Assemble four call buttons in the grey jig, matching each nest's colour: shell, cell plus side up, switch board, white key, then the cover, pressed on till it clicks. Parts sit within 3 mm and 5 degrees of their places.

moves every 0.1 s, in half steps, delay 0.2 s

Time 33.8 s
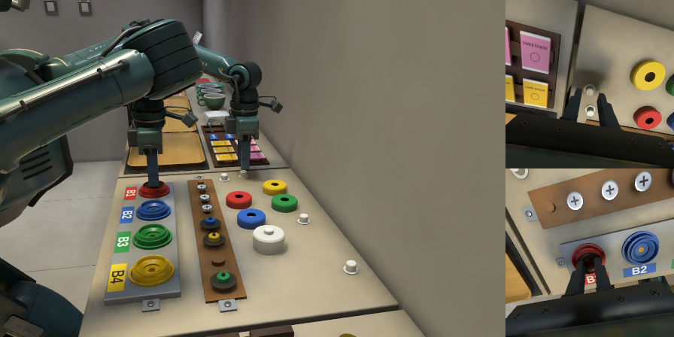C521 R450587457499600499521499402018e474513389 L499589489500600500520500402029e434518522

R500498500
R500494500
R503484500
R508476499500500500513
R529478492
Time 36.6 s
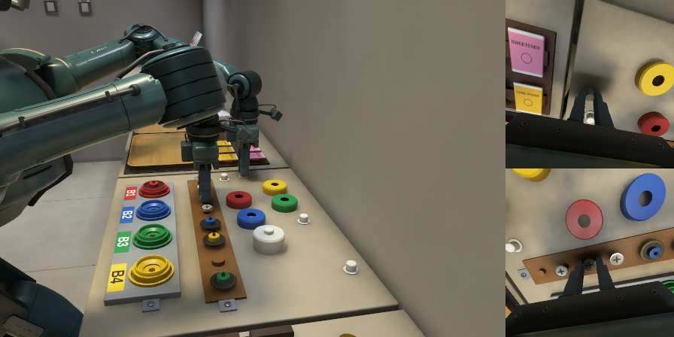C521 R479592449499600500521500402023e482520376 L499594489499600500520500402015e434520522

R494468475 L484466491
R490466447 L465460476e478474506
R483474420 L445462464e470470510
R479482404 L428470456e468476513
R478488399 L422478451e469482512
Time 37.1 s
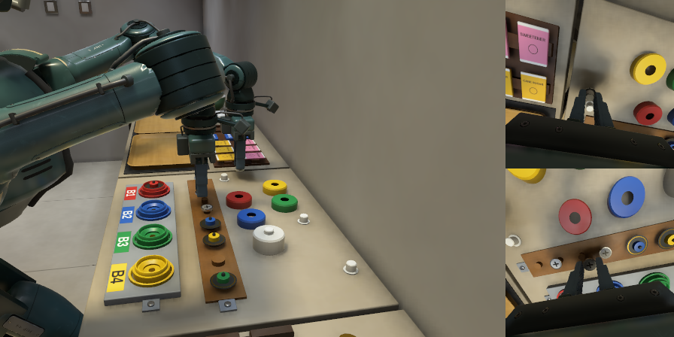C521 R477586443500600500521500402023e482515370 L495588487500600500520500402015e431517523

R479496394 L420486450e473486510
R478498393 L418490449e478486506
R476500395 L420492450
R478504393 L420494450
R479506394e470506397 L421498448
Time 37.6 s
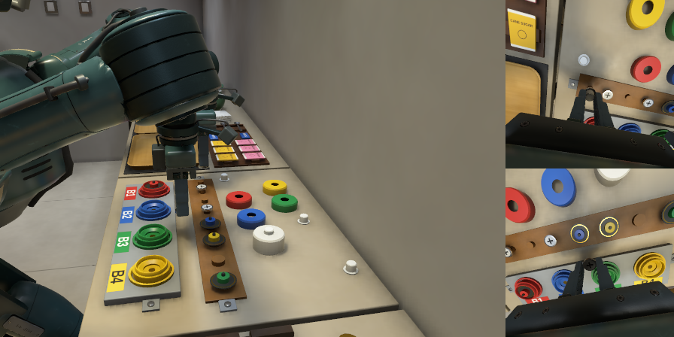C521 R471583412500600500521500402023e481510337 L472582472500600500520500402015e422510526

R479506402e463508402 L426500452
R483506420e466512419 L439500462502500501500
R489506442 L455502474
R494504471 L478502486
hold
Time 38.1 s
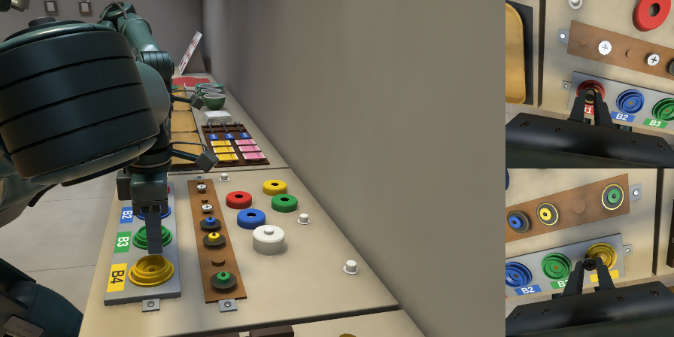C521 R465584386500600500521500402023e472513312 L453581459500600501520501402015e422507525

R500500500
hold
hold
R503508500 L501510498
R504514498 L501518498
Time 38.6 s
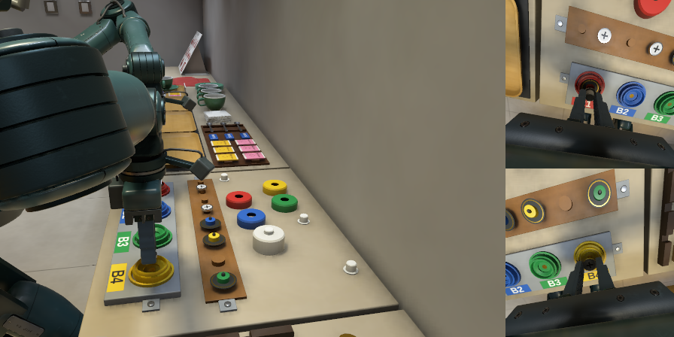C521 R464585384499600500521500402023e472513311 L451581458500600501520501402015e422507524

R504514498 L500518500
R503510500 L500514500
R500506500 L500508500
R500504500500500500510 L500504500500500500510
R500502500500500500506 L500502500500500500506
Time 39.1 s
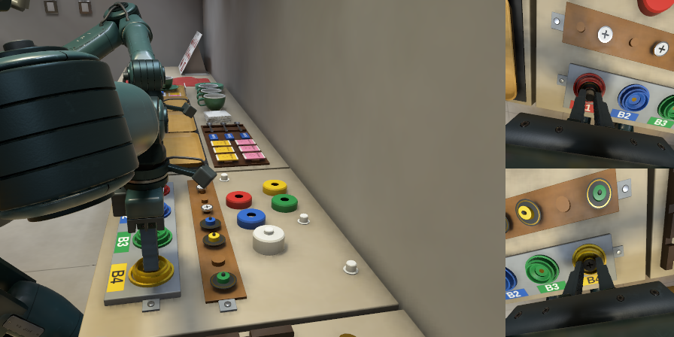C521 R465588384499600500521500402023e473515311 L451585458500600501520501402015e424508524

hold
R500498500 L500498500
R502494501 L500494500
R504486505 L501484498e493490500
R509480512500498500500 L506478499500500500513e491486498
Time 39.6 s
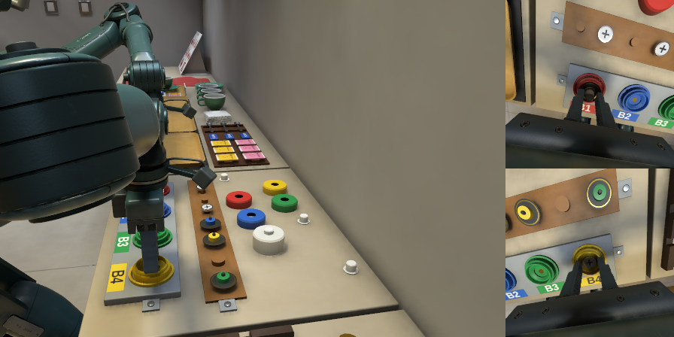C521 R465588384499600500521500402029e473515311 L451585458500600501520501402021e424508524

R524482528 L526478505e497492498
R539488544 L547484510e506498495
R549496554 L565496514499500502500e518506493
R556502559500502500500 L570510513e527512490
R556506562 L570524513e532514487
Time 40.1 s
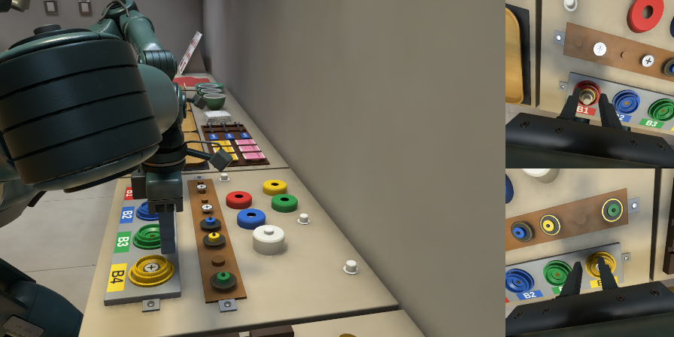C521 R473584393499600499522500402029e477513320 L461580460499600500520500402034e425507523

R553508560 L564532511
R544510548 L548532509
R532508534 L532528507
R515504516 L515514504
L504504501
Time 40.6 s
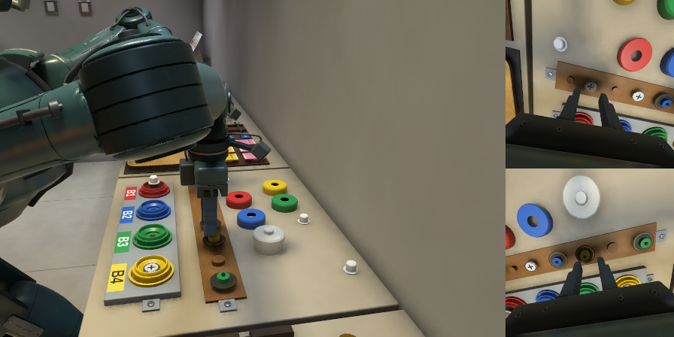C521 R486586407499600499521499402029e482515335 L476588463499600500520501402034e432511520

R500500500
hold
hold
R500512500 L500506500
R500522500 L500514500
R499524502 L500516500
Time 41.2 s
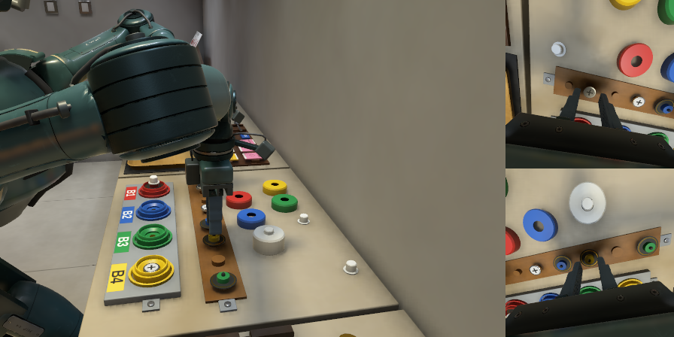C521 R487587408499600500521500402029e483515335 L476589463499600500520500402034e433512520

R499516502500500500484 L500514500500500500484
R500508500 L500508500
hold
hold
hold
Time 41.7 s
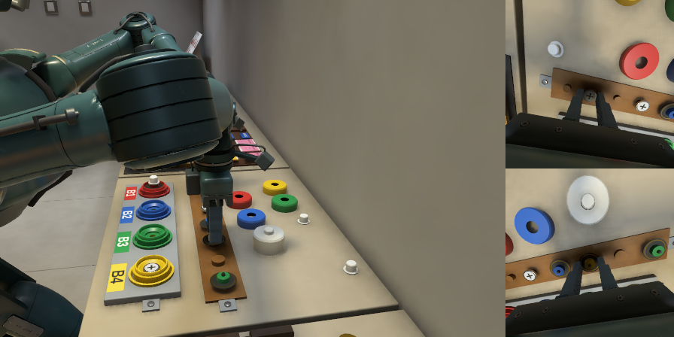C521 R487591408499600499521500402029e484517336 L476592463499600500520501402023e434513520

R500498500 L500498500500500500495
R498492499 L500494500
R493478492e492482491 L496480495
R484468481500500500494 L491466486
R468466459 L475464466
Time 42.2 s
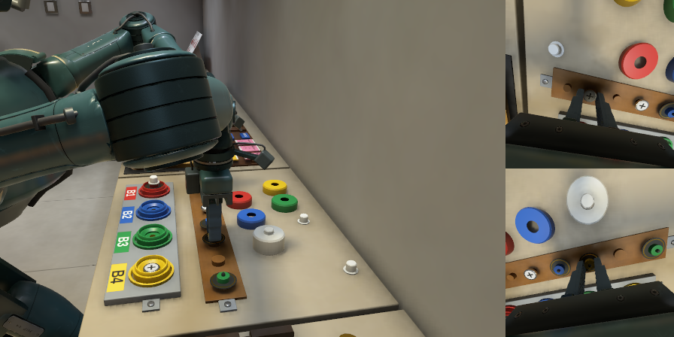C521 R486589408499600499521500402018e483517336 L476591463499600500520501402023e434513520

R450470437 L461470446e508470476
R439482424 L452482431e516468465
R438490423 L446492425e524472458
R448498436 L446502425e530478453
R462502454 L450506430e531480448
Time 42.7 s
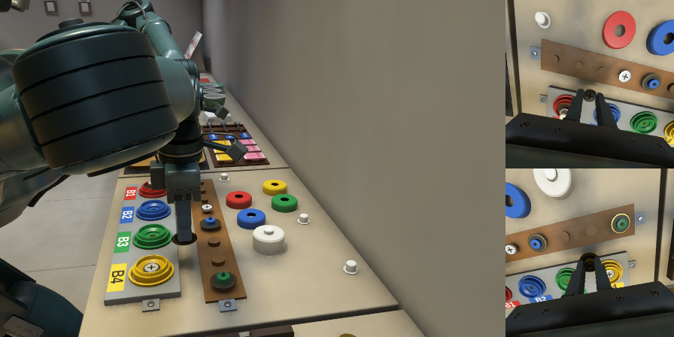C521 R473582391500600500521500402018e475512317 L466583447500600501520501402023e436505512

R481504476 L459506444
R495502494 L470506460
L484504478
hold
hold
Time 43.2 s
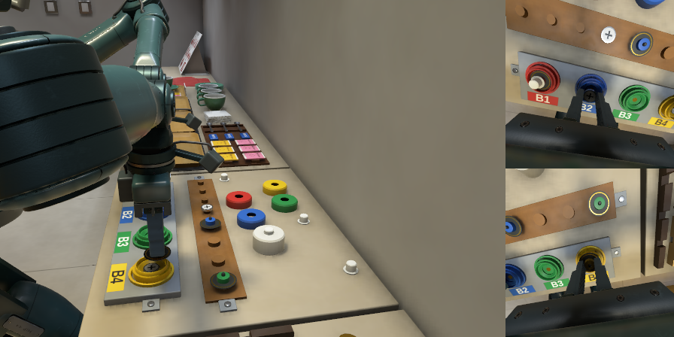C521 R468582385499600499521500402018e472513311 L456585433500600500520500402023e443501502

hold
hold
R490512497 L501508498
R481522496 L501516498
R487522498 L501516498
R496518499 L500510500
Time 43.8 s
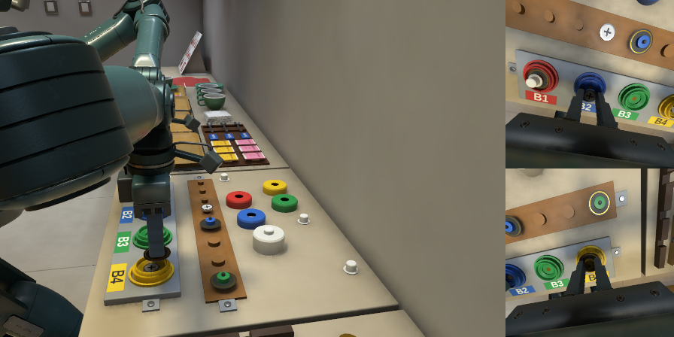C521 R466584384499600499521500402018e472514311 L456586433499600500520500402023e443502501

R500514500 L500506500
R500506500500500500510 L500504500500500500510
R500502500500500500504 L500502500500500500506
R500500500500498500500
R502498501 L500498500
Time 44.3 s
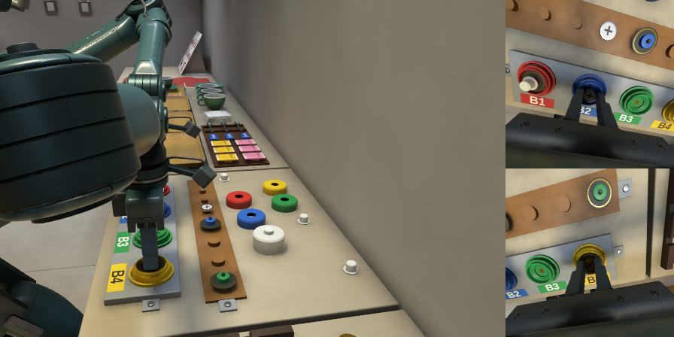C521 R465588384499600499521500402026e473515312 L456588433499600500520500402033e444503501

R502494501 L503494500
R500484500 L509484502
R506478499500500500508 L518478503500500500506
R526478495 L542484507
R549480492e490496487 L567492510
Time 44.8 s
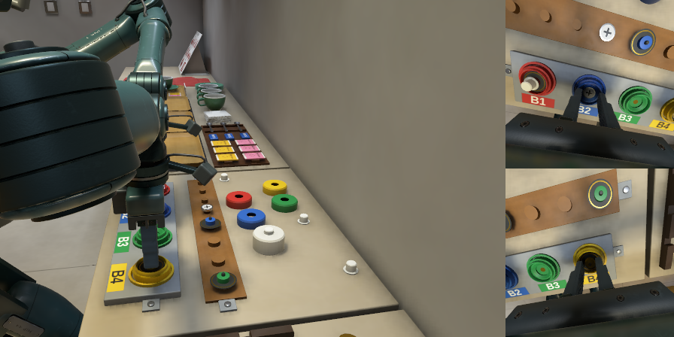C521 R465585384499600499522500402022e472514311 L457586433499600500520500402029e443502502

R566490489e493502490 L582502514
R575500486e499510492 L586510515e516518492
R575510486 L573512512
R570514487 L553510510
R556516489 L526506505
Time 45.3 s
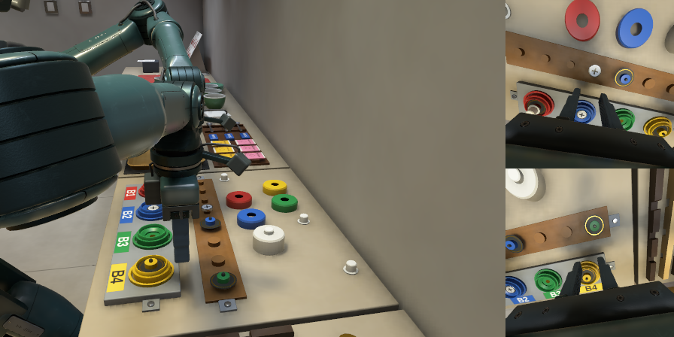C521 R481583382499600500522500402030e471516308 L477586437499600500520500402035e447507501

R540516493 L507502500
R520510497
hold
R500500500
R500500500500502500500
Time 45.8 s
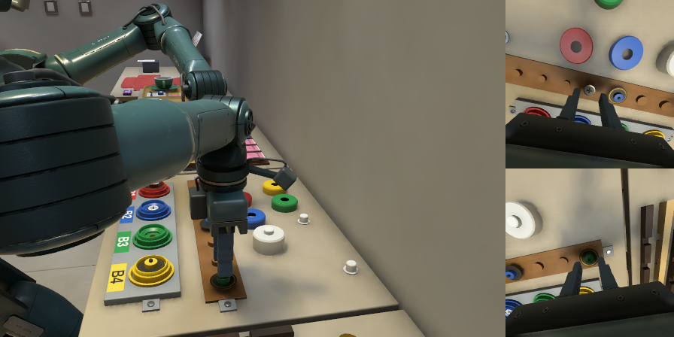C521 R492586380499600499522500402030e472519309 L482587438499600500520501402035e448508501

hold
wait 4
R499498502
hold
R500500500
hold
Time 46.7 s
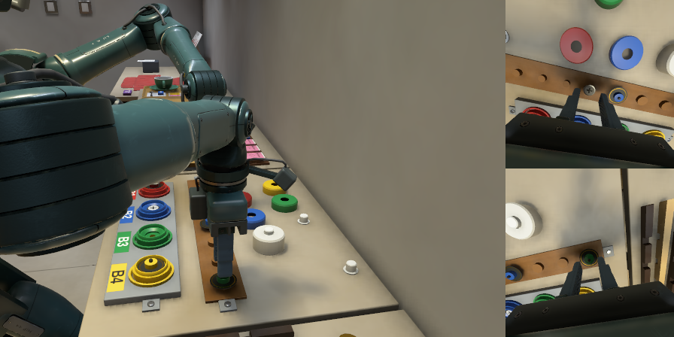C521 R492586380499600499521500402030e472519309 L482587438499600500520500402035e448508501

L502502501
L502514501
L502526501
L500524500
L500516500500500500484
L500508500
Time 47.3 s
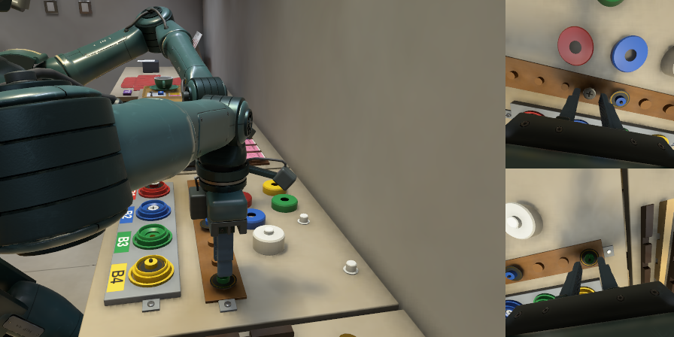C521 R492586380499600499521500402030e472519309 L482591438499600500520500402035e449510500

L500504500
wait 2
L500498500500500500495
L498494499
L495480496
L491468488
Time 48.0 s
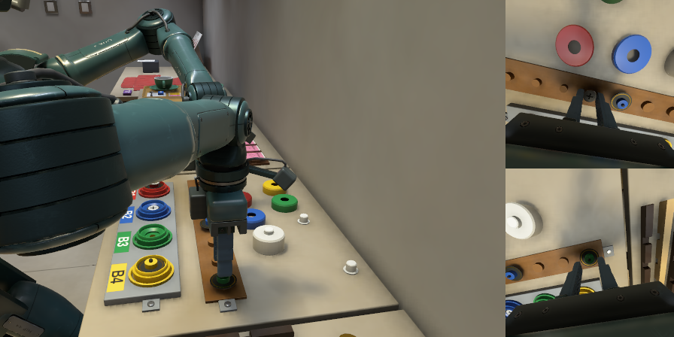C521 R492586380499600499521500402030e472519309 L482592438499600500520500402023e449511500

L477464468
L461470446e503468462
L449482432
L446492425
L446502425
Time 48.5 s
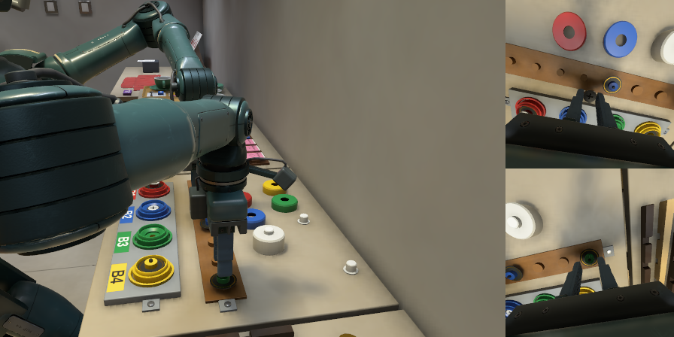C521 R492586380499600499521500402030e472519309 L476584429500600500520500402023e449504493

L448506429
L458506443
L470506460
L484504478500500500500
hold
